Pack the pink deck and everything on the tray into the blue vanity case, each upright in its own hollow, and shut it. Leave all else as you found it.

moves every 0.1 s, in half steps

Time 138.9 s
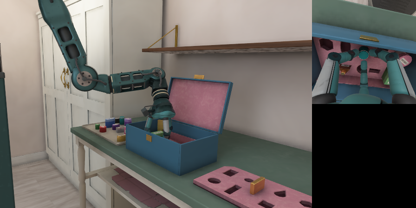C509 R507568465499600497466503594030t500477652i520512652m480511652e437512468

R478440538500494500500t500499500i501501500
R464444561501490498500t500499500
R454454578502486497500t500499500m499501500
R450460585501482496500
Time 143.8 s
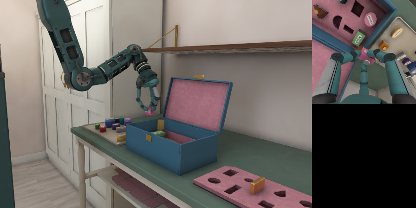C509 R498544503513599504432506573020t500482652i516509652m484509652e429513477

R571524435500508500500
R567548440498506499500
R556564449498504499500
R543572460
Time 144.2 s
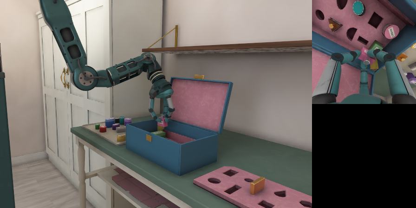C509 R512555490512599503435506576020t500482652i516509652m484509652e434512474

R530570472500502497500
R515560486
R505540496
R500518500
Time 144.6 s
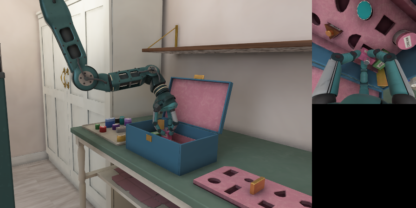C509 R515566487513599503436507576020t500482652i516509652m484509652e435512473

hold
hold
hold
R502504501500500503500
R503510500498500506500
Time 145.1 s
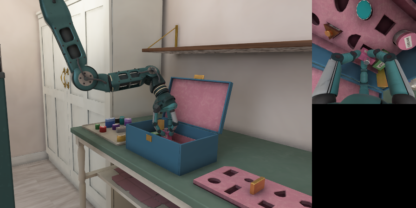C509 R515566487513599503436507576020t500482652i516509652m484509652e435512473

R503512500
R502512501
R500512500499500502500
R500512500
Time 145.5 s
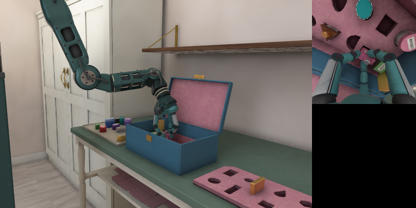C509 R515569487510599501436506576020t500482652i516509652m484509652e437512474

R500514500
R500516500
R500516500
R500516500
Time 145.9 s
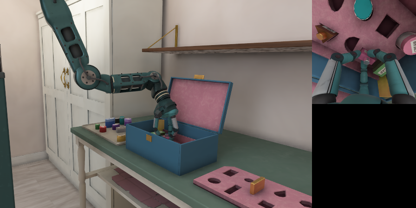C509 R515573487510599501436506576020t500482652i516509652m484509652e437511474

hold
hold
hold
R500500500t500506497i491495496m509496496
R500502500t500502499i497498499m503499499
